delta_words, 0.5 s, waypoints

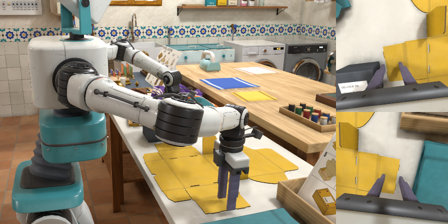R 173 553 954, -2 100 7, 30 7 -95, 50. L 18 555 1437, 0 100 0, 30 0 -96, 50. Base. Camera 578, 0 29 96, 100 -1 0

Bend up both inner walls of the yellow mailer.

R left 1 down 11 away 4 L right 2 down 9 tipnear 2 tipright 1 B500500500
